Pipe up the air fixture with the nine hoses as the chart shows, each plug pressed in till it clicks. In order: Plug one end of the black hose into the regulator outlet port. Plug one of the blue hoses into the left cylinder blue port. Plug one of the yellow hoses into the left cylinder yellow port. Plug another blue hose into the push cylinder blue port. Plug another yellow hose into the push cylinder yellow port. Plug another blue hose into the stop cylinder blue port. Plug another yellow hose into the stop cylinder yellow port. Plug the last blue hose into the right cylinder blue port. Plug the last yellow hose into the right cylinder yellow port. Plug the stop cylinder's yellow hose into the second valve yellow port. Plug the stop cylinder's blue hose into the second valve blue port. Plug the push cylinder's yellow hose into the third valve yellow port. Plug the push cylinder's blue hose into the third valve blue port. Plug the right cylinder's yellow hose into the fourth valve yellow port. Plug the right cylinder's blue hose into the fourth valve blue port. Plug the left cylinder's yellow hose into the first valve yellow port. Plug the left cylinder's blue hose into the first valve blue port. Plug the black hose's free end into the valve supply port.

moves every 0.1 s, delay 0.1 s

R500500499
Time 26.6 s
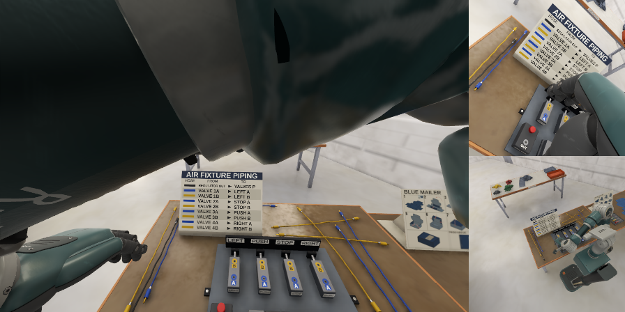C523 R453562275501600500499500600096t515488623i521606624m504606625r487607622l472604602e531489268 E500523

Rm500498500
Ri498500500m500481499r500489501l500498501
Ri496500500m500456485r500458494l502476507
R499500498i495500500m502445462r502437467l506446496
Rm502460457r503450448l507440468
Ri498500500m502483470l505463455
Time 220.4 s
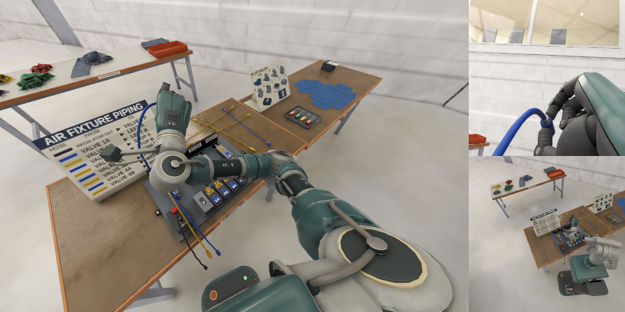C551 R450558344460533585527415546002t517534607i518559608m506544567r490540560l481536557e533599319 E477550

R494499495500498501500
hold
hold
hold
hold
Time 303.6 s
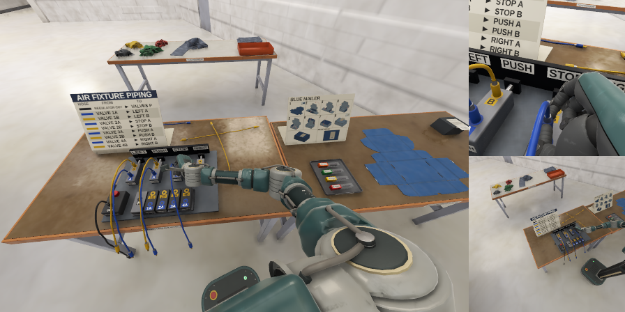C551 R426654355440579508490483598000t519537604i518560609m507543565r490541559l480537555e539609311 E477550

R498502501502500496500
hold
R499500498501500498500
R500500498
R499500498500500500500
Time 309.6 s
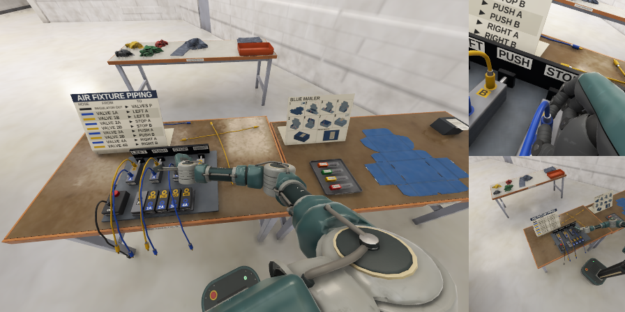C551 R427656357454588511487481597000t521536604i518560609m507543565r490541559l480537555e534607313 E477550

R501507498
hold
hold
hold
hold
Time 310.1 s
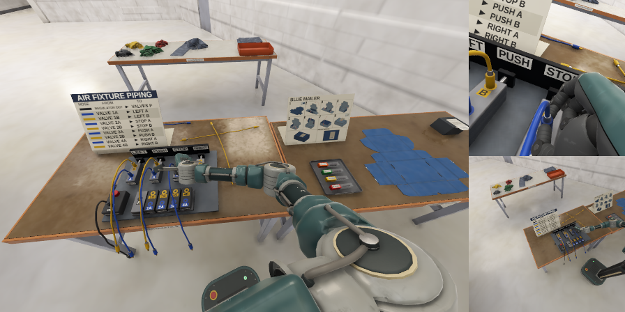C551 R427656357454588511487481597001t521536604i518560609m507543565r490541559l480537555e534607314 E477550

R502501498
R505495498
R508491499
R510488499
R513489499
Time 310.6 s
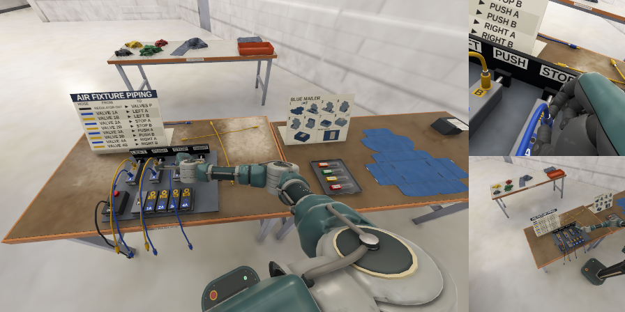C551 R430653356455589510487482597001t521536605i518560609m507543565r490541559l480537555e537606313 E477550

R513492500
R513494500
R513495500
R508496499
hold
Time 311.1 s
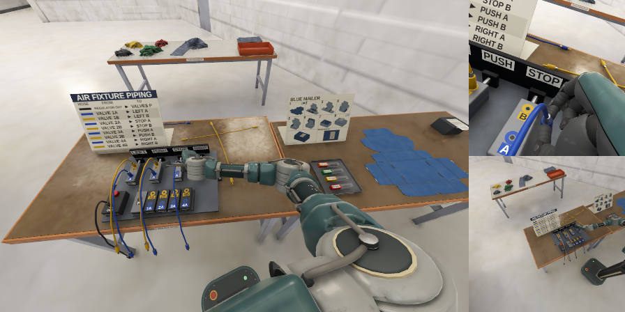C551 R437650357455589510487482597001t520536605i518560609m507543565r490541559l480537555e544605314 E477550

hold
R499500499
hold
hold
hold
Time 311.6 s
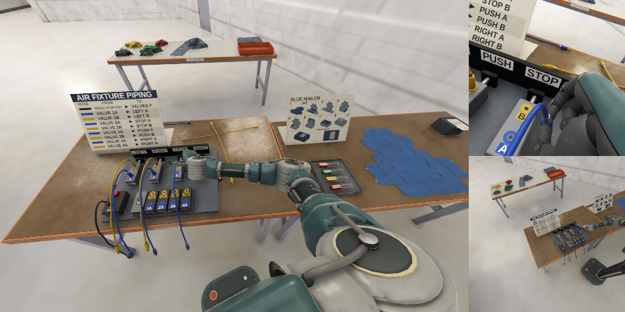C551 R437650357455589510487482597001t520536605i518560609m507543565r490541559l480537555e545604314 E477550

hold
R487503497497500506500e494503499
R476508495494500512500e488508495
R475511495494500513500e486511492
R481511495495500510500e489510492
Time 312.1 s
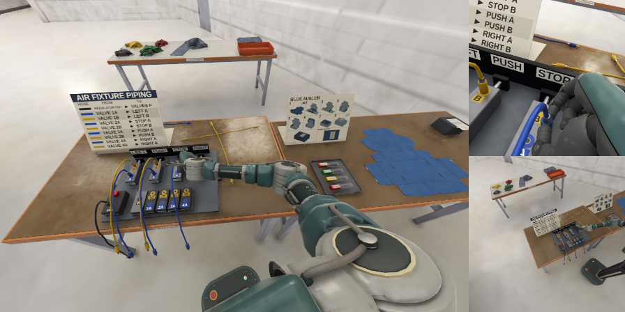C551 R430652356445584505488486598000t520536605i518560609m507543565r490541559l480537555e542606313 E477550

R489507497497501506500e493506496
Re497502499
R500499499500500500500
hold
hold
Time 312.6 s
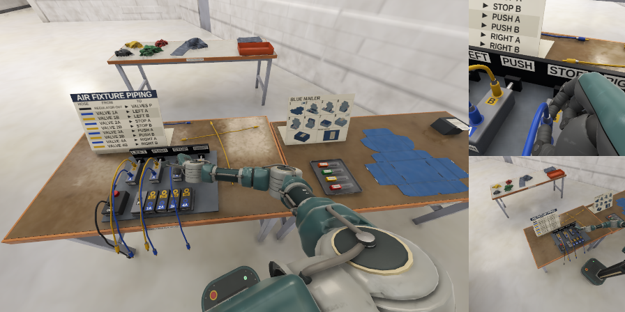C551 R426654355439579502490489599000t520536605i518560609m507543565r490541559l480537555e539609311 E477550

hold
hold
hold
R500501498
R499503497501500500500
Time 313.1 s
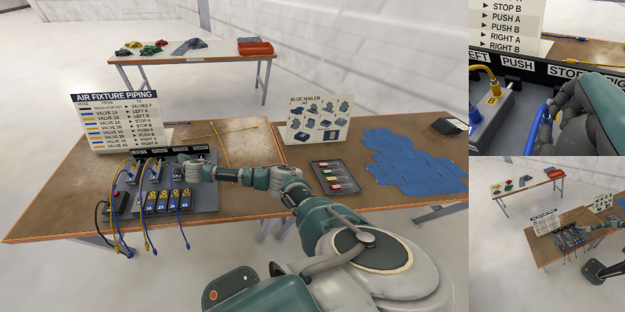C551 R426654355439580502490489599000t520536605i518559609m507543565r490541559l480537555e539609311 E477550

R499505496
R499505497
R499506499
R499507499
R500507499
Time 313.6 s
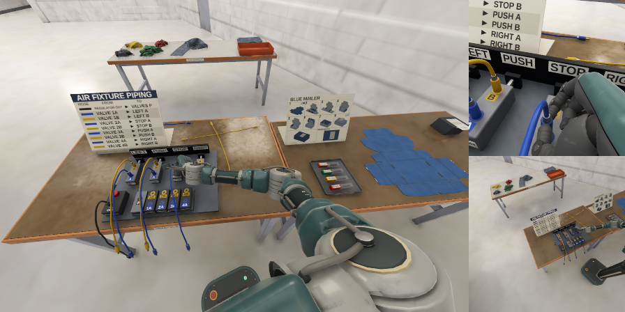C551 R426656355439579503490488599000t520536604i518560609m507543565r490541559l480537555e539610311 E477550

R500506499500500499500
R500504499
R500505499
hold
R500506499
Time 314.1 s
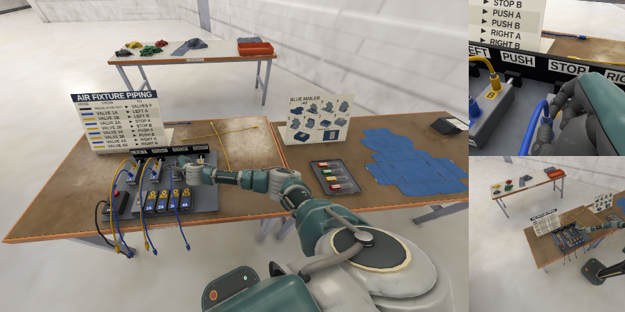C551 R426657355439579503489488599001t521536604i518560609m507543565r490541559l480537555e539610310 E477550

hold
R500506499
hold
hold
hold
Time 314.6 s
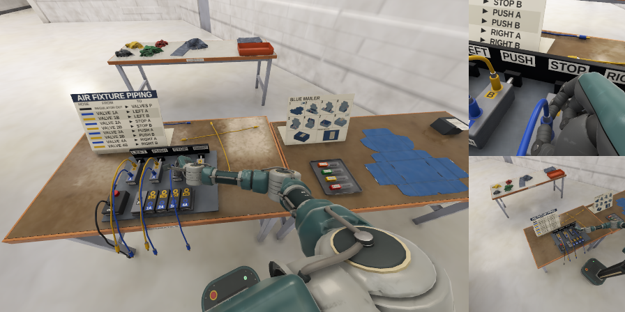C551 R426657355439579503489488599000t521536604i518560609m507543565r490541559l480537555e538610310 E477550

hold
hold
R501507498500500500500
R501510498502500501500
R501513497
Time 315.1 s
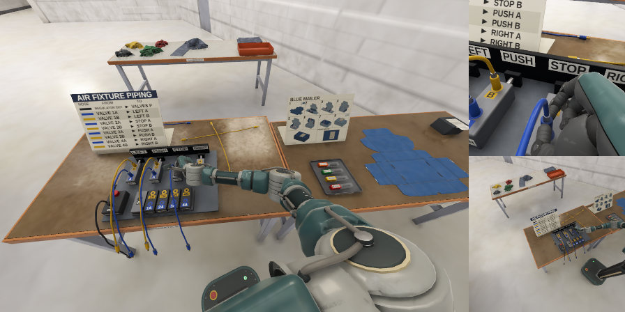C551 R426658355439579504489487599001t521536604i518560609m507543565r490541559l480537555e538611310 E477550

R501515498501501500500
R501516498
R501517498
R501516498
R501518498
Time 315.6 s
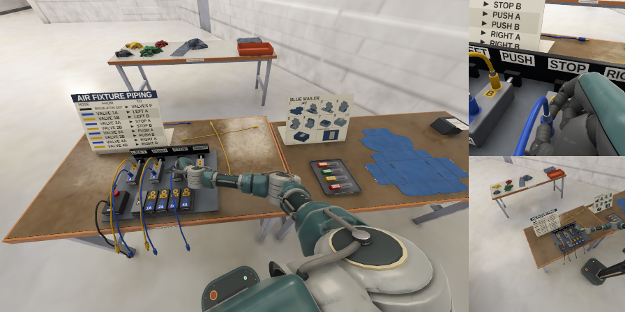C551 R426659355437578506490484598001t522536604i518560608m507543565r490541559l480537555e538613309 E477550

R501519498499500498500
R501520499
R501520499
hold
hold
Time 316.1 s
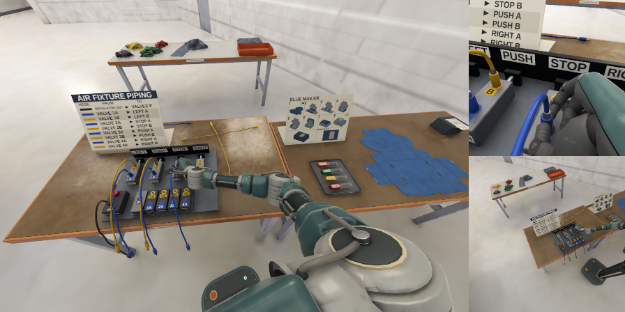C551 R425660356437577506490484598001t523536603i518560608m507543565r490541559l480537555e537613309 E477550

hold
R501512498t498513493i503484492l500500501
R501506498t500502499i501497499l500500501
R501505498t500499500i500501500l501500500
R501504498t500498500l501500500
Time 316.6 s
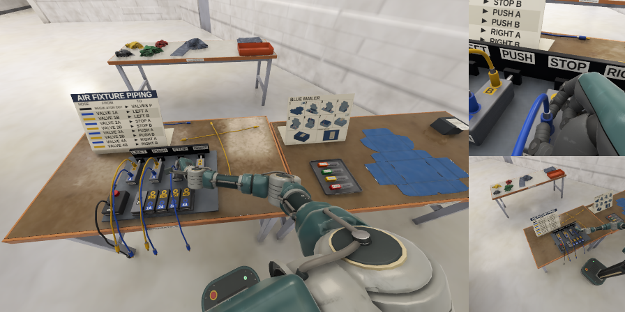C551 R426660355438578505490485598001t524536603i518561608m507543565r490541558l479537556e539613308 E477550

Rt500497501i500501500
R502498498t500497501i500502500
R507496498t498493502i499507499m500500503r500500502l500501501
R514492500t496493502i499507499m500500506r500498503l499501502
R523481502498500502500t495495502i499504500m500500506r500498503
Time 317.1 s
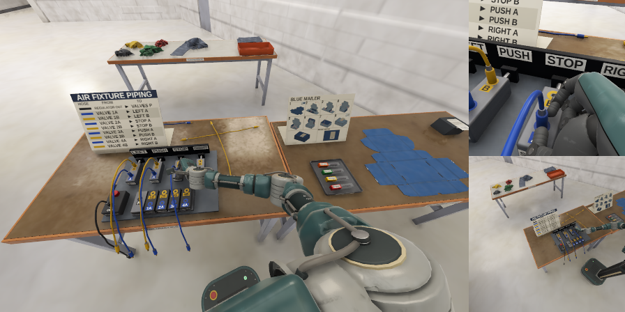C551 R429660354438579505490486598010t523530605i518566608m507543567r490541560l480537556e541613307 E477550

R530469504496500503500t496498501m500500505r500500502l500501502e535480512
R531461505493500504500i500499500m500500503r500500502l500501502e536473515
R529458504491500504500m500500502r500500502e534471514
R529459503492501501500t499500500r500500502e532471512
R532462502495503497500m500500501e530471509
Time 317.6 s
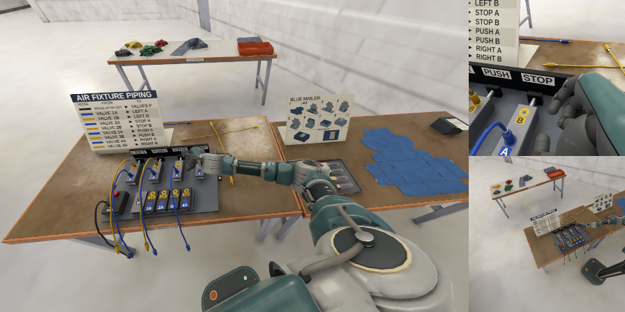C551 R444642356434575497491496600014t518526606i517568608m507543573r491539563l478538559e557603312 E477550

R536466500498504493500r500500502e528472506
R539470499501504489500r500500502e526473504
R540472498502505487500r500501501e524475502
R540473498503506486500e522476501
R540473498503505486500e521476500
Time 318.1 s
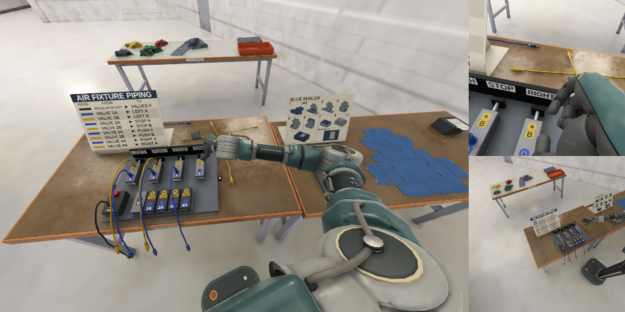C551 R466626357448585502500497600014t517526606i517568607m507543574r491540566l479539559e572589315 E477550

R541473498503505486500e521476498
R541472498503506486500e520477497
R540472498503506486500e518478497
R540473498503505486500e518479495
R540473499503505486500e518478494
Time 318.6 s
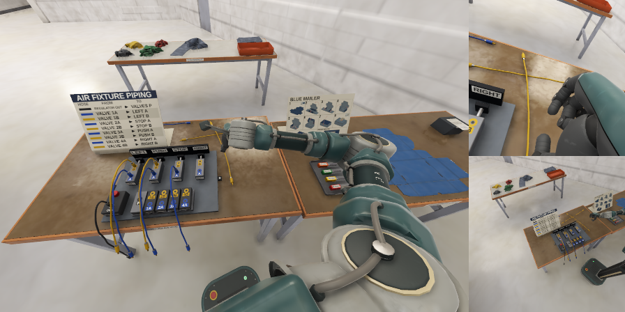C551 R489612358471595512508490599014t517526606i517568607m507543574r491540566l479539559e583577314 E477550

R541473498503506487500e517480492
R541473498503506486500
R540473498503505486500
R540473498503505486500
R540473498503506486500
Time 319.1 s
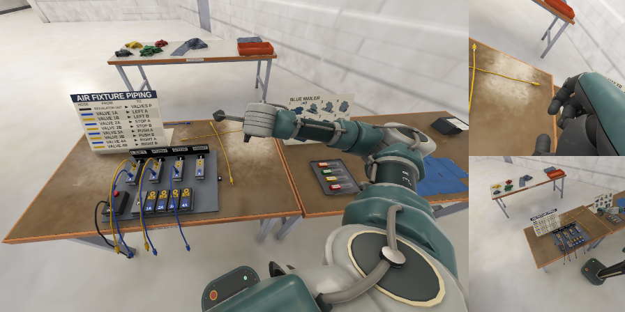C551 R512598358496598520514481597014t517526606i517568607m507543574r491540566l479539559e591567310 E477550

R537475498503506488500
R522484498502503492500
R507495499
hold
R499500499
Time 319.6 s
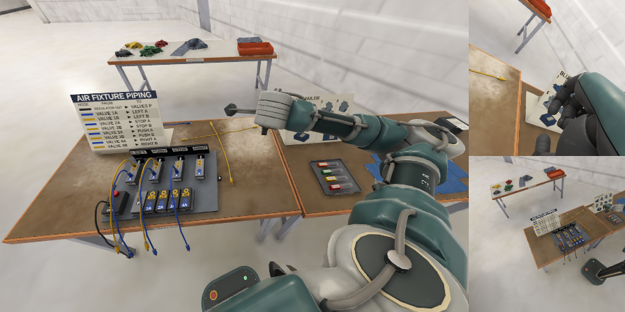C551 R525590358512597523517475595014t517526606i517568607m507543574r491540566l479539559e596562306 E477550

hold
Re501505498
R499499498e498514499
Re497520499
Re495522499
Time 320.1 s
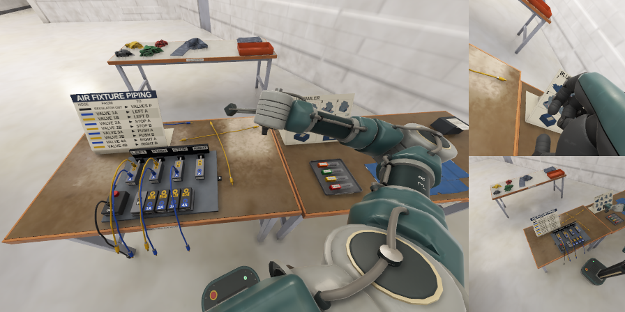C551 R525590358512597523517475595014t517526606i517568607m507543574r491540566l479539559e596565306 E477550

Re495525498
Re493525498
Re491526498
Re489529498
Re486531497
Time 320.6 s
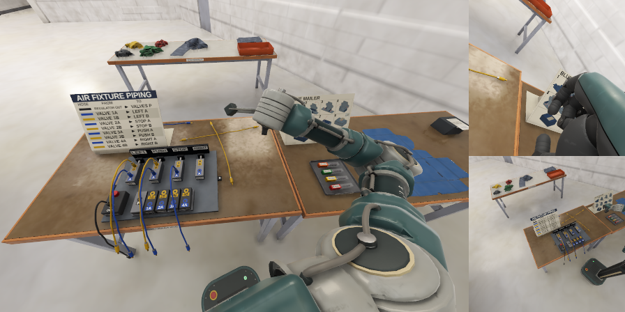C551 R525590358511597523517475595014t517526606i517568607m507543574r491540566l479539559e592578306 E477550

Re483531497
Re481533496
Re479532496
Re486521496
hold
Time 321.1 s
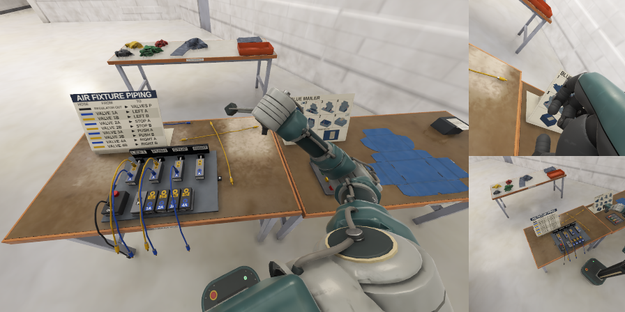C551 R526590358511597523517475595014t517526606i517568607m507543574r491540566l479539559e582595305 E477550

hold
hold
R499500499 B501504500
B502513500
B504525500
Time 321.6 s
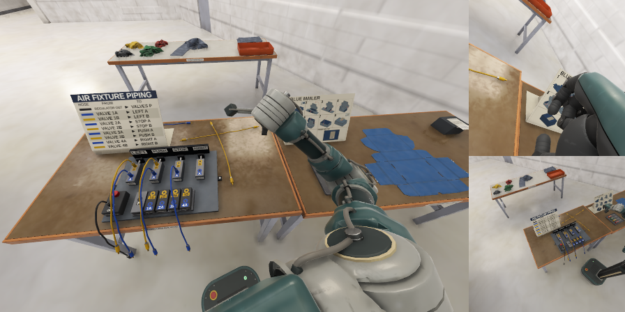C551 R525590358511597523517475595014t517526606i517568607m507543574r491540566l479539559e580597304 E477550

B505538500
B507548500
B508556500
B509561500
B509564499
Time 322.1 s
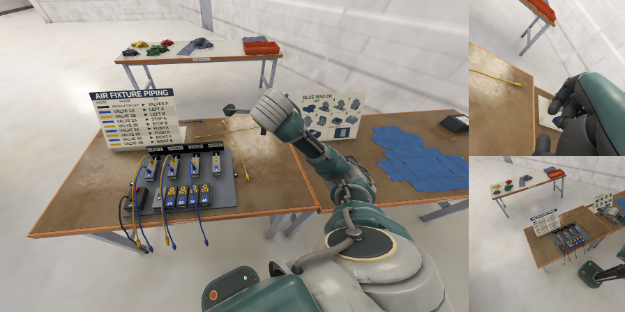C551 R525590358511597523517475595014t517526606i517568607m507543574r491540566l479539559e583598306 E477550

B509563499
B509561500
B508556500
B507548500
B506538500
